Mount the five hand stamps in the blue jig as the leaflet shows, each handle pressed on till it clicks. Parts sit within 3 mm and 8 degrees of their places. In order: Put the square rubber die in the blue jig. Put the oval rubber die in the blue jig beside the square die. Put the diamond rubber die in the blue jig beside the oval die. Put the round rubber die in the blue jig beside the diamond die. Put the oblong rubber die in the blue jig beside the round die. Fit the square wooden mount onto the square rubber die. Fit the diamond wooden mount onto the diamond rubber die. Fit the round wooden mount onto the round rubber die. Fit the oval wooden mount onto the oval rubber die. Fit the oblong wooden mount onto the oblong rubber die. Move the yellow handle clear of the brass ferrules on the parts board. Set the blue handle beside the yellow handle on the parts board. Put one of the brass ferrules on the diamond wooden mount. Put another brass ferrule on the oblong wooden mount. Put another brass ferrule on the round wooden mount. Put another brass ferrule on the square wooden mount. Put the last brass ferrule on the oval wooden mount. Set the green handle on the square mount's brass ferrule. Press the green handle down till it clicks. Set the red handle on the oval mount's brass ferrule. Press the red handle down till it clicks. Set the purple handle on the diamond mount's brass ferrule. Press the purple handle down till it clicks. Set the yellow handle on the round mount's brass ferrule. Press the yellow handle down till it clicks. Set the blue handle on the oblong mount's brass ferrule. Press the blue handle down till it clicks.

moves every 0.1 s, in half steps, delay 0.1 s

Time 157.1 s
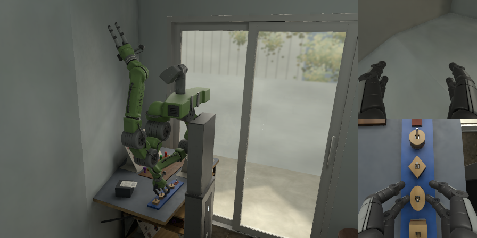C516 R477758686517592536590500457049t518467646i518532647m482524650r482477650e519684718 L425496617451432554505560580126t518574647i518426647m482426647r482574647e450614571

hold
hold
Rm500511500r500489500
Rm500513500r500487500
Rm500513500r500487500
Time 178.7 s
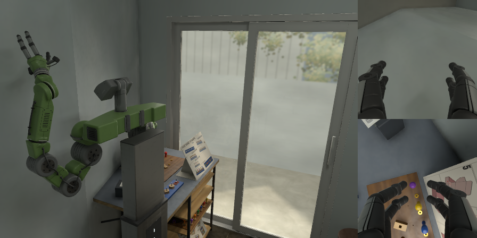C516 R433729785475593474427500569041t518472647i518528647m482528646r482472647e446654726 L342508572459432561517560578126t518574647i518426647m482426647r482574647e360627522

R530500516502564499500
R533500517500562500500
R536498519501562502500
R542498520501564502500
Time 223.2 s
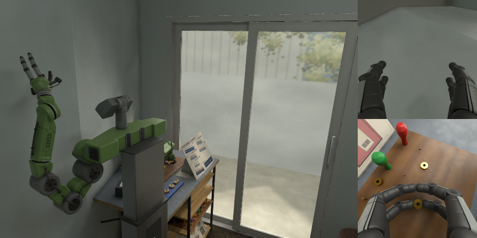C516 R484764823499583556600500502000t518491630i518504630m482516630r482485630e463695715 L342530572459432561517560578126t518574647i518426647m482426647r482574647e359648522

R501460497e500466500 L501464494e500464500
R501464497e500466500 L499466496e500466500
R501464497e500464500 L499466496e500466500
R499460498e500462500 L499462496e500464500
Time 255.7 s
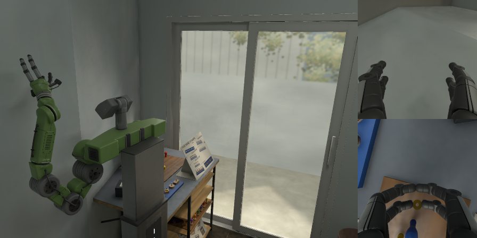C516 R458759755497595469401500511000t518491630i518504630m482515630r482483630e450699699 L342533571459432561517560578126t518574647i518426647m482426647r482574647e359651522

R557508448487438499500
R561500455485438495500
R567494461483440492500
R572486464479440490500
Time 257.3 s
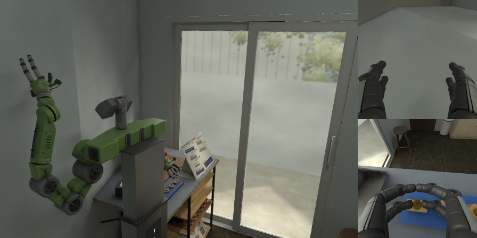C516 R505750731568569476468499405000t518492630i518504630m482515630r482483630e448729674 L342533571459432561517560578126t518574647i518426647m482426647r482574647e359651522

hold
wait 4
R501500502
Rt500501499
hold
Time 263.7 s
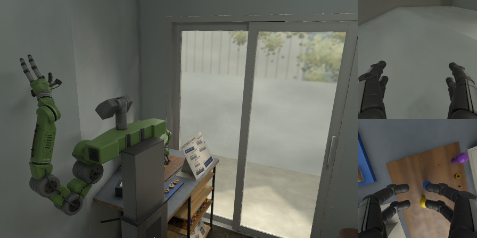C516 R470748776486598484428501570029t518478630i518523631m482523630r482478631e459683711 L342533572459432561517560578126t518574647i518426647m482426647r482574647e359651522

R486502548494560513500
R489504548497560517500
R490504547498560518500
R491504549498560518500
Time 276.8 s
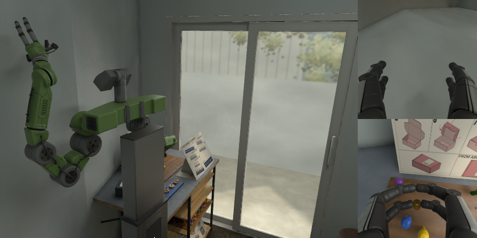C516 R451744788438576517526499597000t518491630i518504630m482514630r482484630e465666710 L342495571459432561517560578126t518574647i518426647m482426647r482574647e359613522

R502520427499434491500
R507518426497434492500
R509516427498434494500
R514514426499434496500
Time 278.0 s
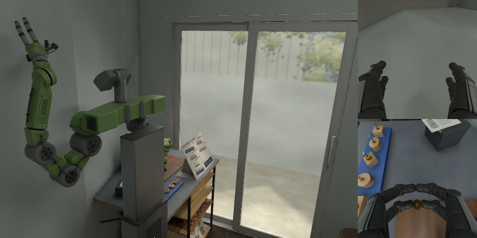C516 R463752744474578443408499540000t518491630i518504630m482514630r482484630e462666715 L342495572459432561517560578126t518574647i518426647m482426647r482574647e359613522

R548496442487436502500
R550496445484436498500i500497499
R551494447483436497500e473546455
R553494446482436495500e470546448
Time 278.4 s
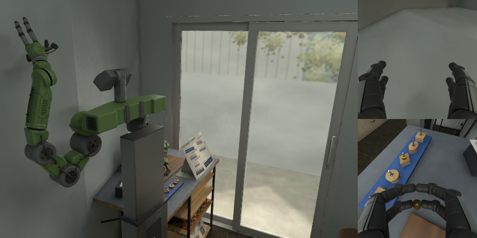C516 R474752732503572431400499495000t518491630i518504630m482514630r482484630e457671709 L342495571459432561517560578126t518574647i518426647m482426647r482574647e359613522

R551494447482438495500
R550494448483438492500t500502499
R550496448486436490500
R549494451488436489500
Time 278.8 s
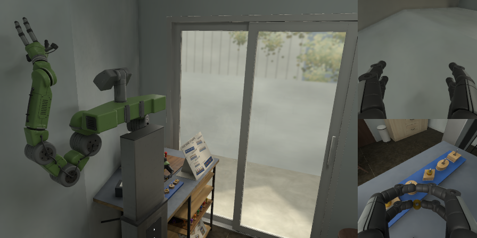C516 R486751721537563432413499452000t518491630i518504630m482514630r482484630e451682695 L342495571459432561517560578126t518574647i518426647m482426647r482574647e359613522

R542494455488444489500
R534494464491456489500
R522496476495470492500
R512498490497486495500i500498498
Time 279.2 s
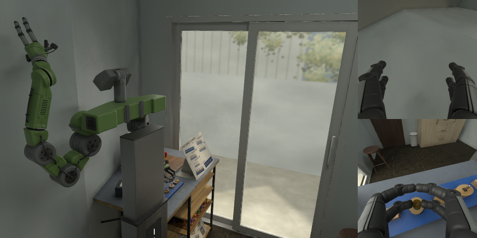C516 R495750713563556447436500423000t518491630i518504630m482514630r482484630e446694675 L341495571459432561517560578126t518574647i518426647m482426647r482574647e359613522

hold
hold
Ri500498499
R500500500
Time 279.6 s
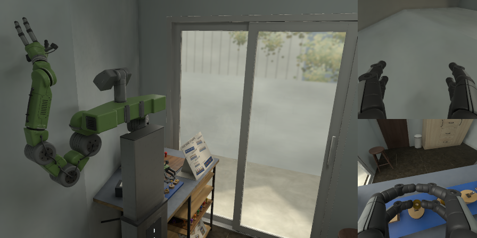C516 R496749713566555448438500421000t518491630i518504630m482514630r482484630e446696671 L342495571459432561517560578126t518574647i518426647m482426647r482574647e359613522

hold
hold
R504502502
R505508504
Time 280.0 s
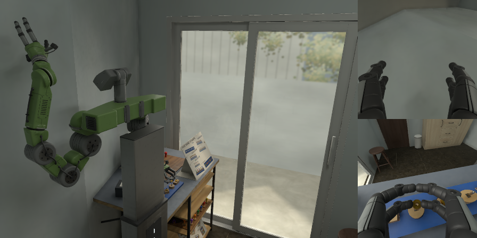C516 R495749713566555448438500421000t518491630i518504630m482514630r482484630e446696671 L342495571459432561517560578126t518574647i518426647m482426647r482574647e359613522

R502514503
R501518502
R503520501
R502522499
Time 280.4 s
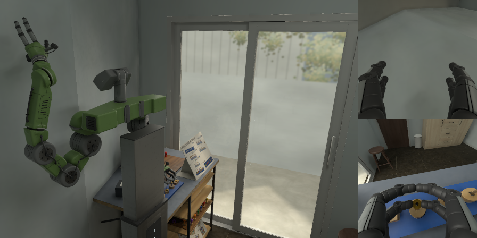C516 R496753713566555448438500421000t518491630i518504630m482514630r482484630e446696673 L342495571459432561517560578126t518574647i518426647m482426647r482574647e359613522

R500522500
R500520500
R500512500
hold
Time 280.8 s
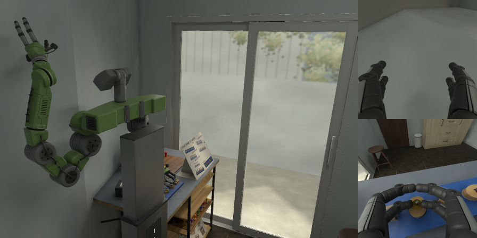C516 R496757713566555448438500421000t518491630i518504630m482514630r482484630e446696674 L342495571459432561517560578126t518574647i518426647m482426647r482574647e359613522

R502500499
hold
Rt500501500
Rt500497500i500503500m500500499r500501499
Rt500490502i500513501m500505500r500497500
Rt500486500i500518500m500508500r500494500
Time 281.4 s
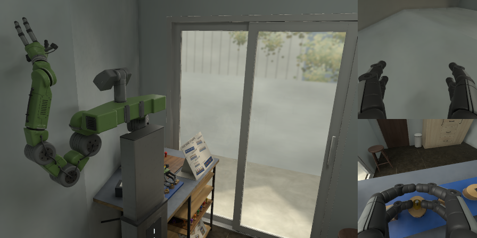C516 R496757713566555448438500421000t518491630i518505630m482514630r482484630e446696674 L342495571459432561517560578126t518574647i518426647m482426647r482574647e359613522

Rt500489500i500516500m500508500r500494500
Ri500509500r500494501
Rm500504500
hold
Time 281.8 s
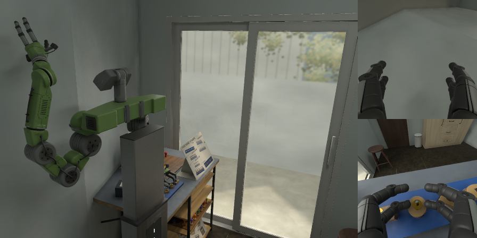C516 R496757713566555448438500421029t518477631i518522630m482522630r482478630e446696674 L342495571459432561517560578126t518574647i518426647m482426647r482574647e359613522

Rt500501500m500500501
hold
Rm500499500r500499500
Rm500499500
hold
R500496500
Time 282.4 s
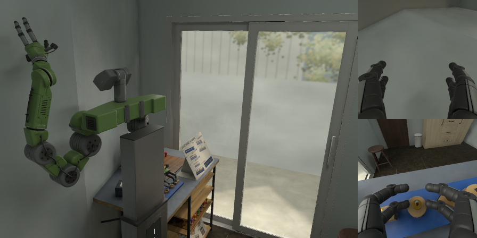C516 R496757713566555448438500421029t518477631i518523631m482523631r482476631e446696674 L342495571459432561517560578126t518574647i518426647m482426647r482574647e359613522

R498468501500504500500
R498444504503510501500r500501500
R488452510510528508500
R476476518513548513500
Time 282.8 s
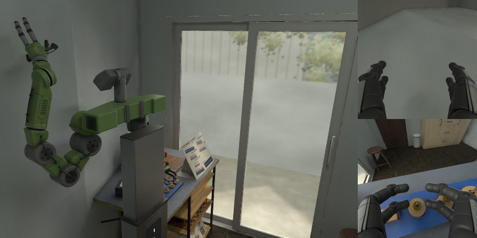C516 R495751714564555447436501423029t518478631i518523631m482522631r482476631e446695674 L342495571459432561517560578126t518574647i518426647m482426647r482574647e359613522

R472494526516558513500r500501500
R470502527519562514500
R469504525520562513500
R466502525523562509500
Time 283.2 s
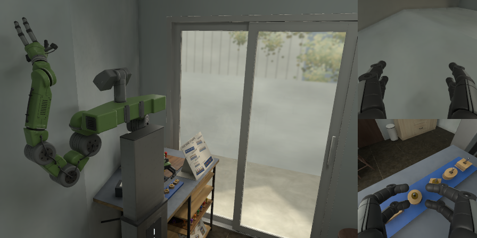C516 R489749717536567435412501453029t518478631i518523631m482522631r482477630e451686686 L342495571459432561517560578126t518574647i518426647m482426647r482574647e359613522

R466502525523564506500
R464502526522564505500
R465502527521562503500
R465502530519562500500
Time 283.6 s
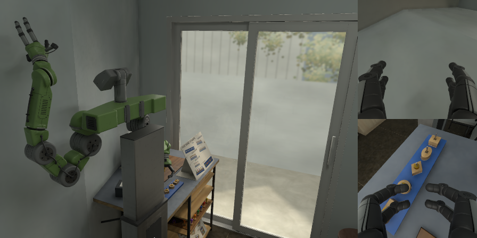C516 R480750723503579438400501497029t518478631i518523631m482522631r482477630e456677692 L342495571459432561517560578126t518574647i518426647m482426647r482574647e359613522

R466502532515564497500
R465502535512564497500
R468500538511564498500
R469498540509564496500
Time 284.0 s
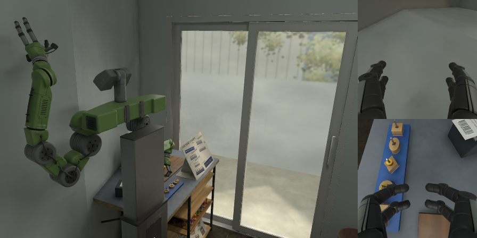C516 R472751730479585452409501542029t518478631i518523631m482522631r482477630e459673692 L342495571459432561517560578126t518574647i518426647m482426647r482574647e359613522

R470498539507564496500e502502489
R471498540505564497500e500506486
R472496542503564498500e498504487
R471494543503564501500e497504485
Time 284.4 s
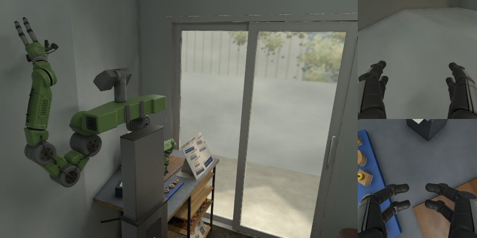C516 R465751740463588470439501579029t518478631i518523631m482522631r482478630e460673691 L342495571459432561517560578126t518574647i518426647m482426647r482574647e359613522

R474496544503564501500
R476496544501566502500
R479496545501566502500
R479496545501564502500
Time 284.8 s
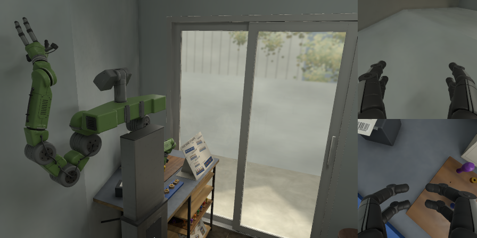C516 R459750750454588491482501598029t518478631i518523631m482522631r482478630e459673687 L342495571459432561517560578126t518574647i518426647m482426647r482574647e359613522

R480494546502564503500
R480492546503564505500
R482492545503564505500
R484494544505564504500
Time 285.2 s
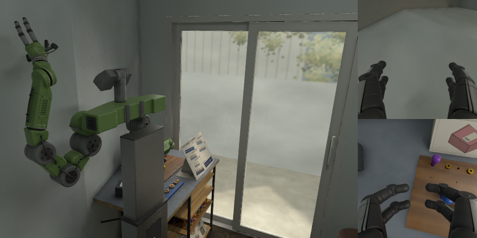C516 R454749761454587514530501595029t518478631i518523631m482522631r482478630e456674683 L342495571459432561517560578126t518574647i518426647m482426647r482574647e359613522

R485494546504564502500
R484494544504564502500
R485494543505564504500
R487494542507564503500
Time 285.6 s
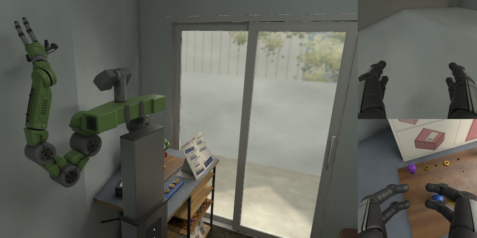C516 R451748771463586535570500571029t518478631i518523631m482522631r482478630e452676678 L342495571459432561517560578126t518574647i518426647m482426647r482574647e359613522

R487494542507566500500
R487494542507564500500
R486498540506564501500
R485506543504564499500
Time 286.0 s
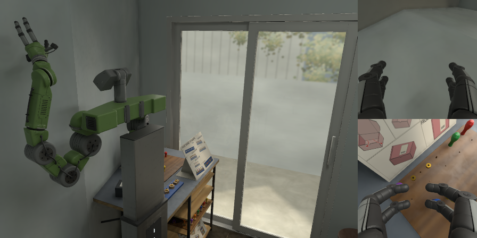C516 R449747781483584552595500531029t518478631i518523631m482522631r482478630e447676675 L342495571459432561517560578126t518574647i518426647m482426647r482574647e359613522

R480522549503564498500
R475538553503562498500
R474550548502550499500
R478550539499534498500
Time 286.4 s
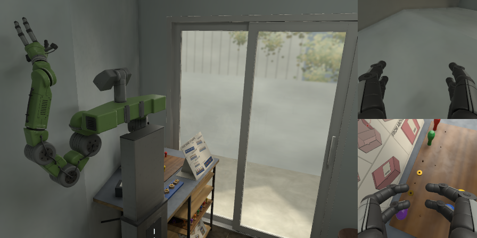C516 R445751791509583555599500484029t518478631i518523631m482522631r482478630e442676683 L342495571459432561517560578126t518574647i518426647m482426647r482574647e359613522

R487530520499518498500
R496510505
hold
hold
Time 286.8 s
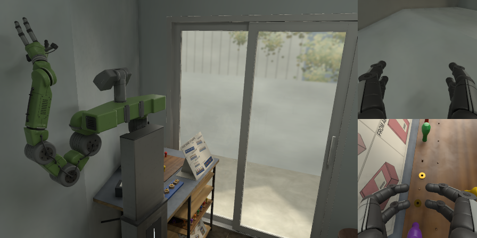C516 R442758797518583553595500468029t518478631i518523631m482522631r482478630e439676693 L341495572459432561517560578126t518574647i518426647m482426647r482574647e359613522

hold
hold
R498516501
R498534501
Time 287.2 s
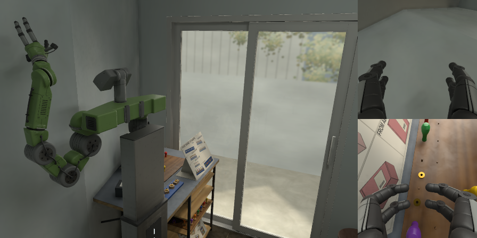C516 R442758796518583553595500469029t518478631i518523631m482522631r482478630e439676692 L342495571459432561517560578126t518574647i518426647m482426647r482574647e359613522

R499540498
R501536497
R502520499
hold
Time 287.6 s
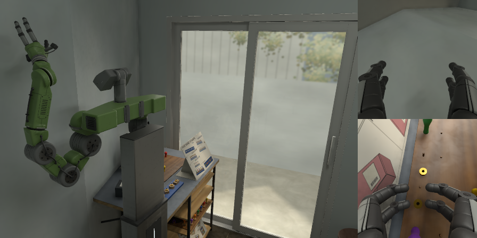C516 R442765796518583553595499469029t518478631i518523631m482522631r482478630e438678695 L341495572459432561517560578126t518574647i518426647m482426647r482574647e359613522

hold
hold
Rt500502500i500497500m500497500r500502500
Rt500505500i500495500m500495500r500505500
Ri500495500
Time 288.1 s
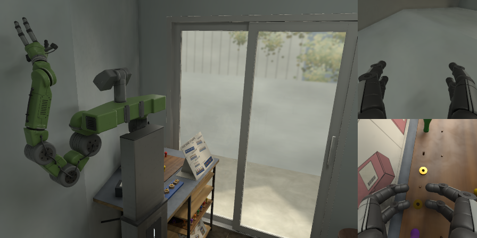C516 R442766797518583553595499469028t518478631i518523631m482522630r482478630e438679695 L341495571459432561517560578126t518574647i518426647m482426647r482574647e359613522

Rt500504500i500495500m500495500r500505500
Ri500495500m500495500r500505500
Rt500502500i500495500m500495500r500505500
Rt500503500i500495500m500495500r500505500
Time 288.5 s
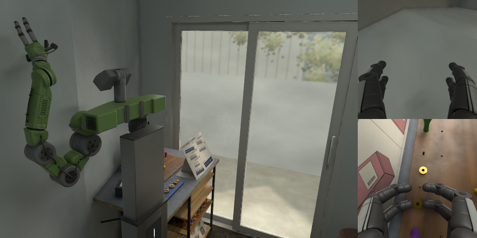C516 R442766796518583553595499469017t518483631i518516631m482516630r482483630e438679695 L341495571459432561517560578126t518574647i518426647m482426647r482574647e359613522

Rt500504500i500495500m500501500r500499500
Rt500504500i500495500m500501500r500499500
Rt500504500i500495500
Rt500504500i500495500
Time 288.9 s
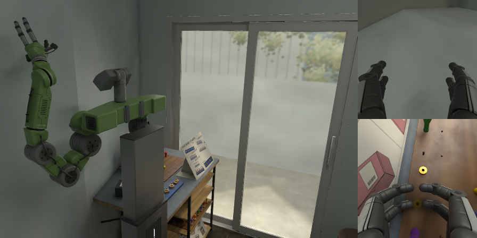C516 R442766796518583553595499469007t518487631i518511631m482516631r482484630e438679695 L341495571459432561517560578126t518574647i518426647m482426647r482574647e359613522

Rt500504500i500495500
Rt500504500
Rt500504500
Rt500504499
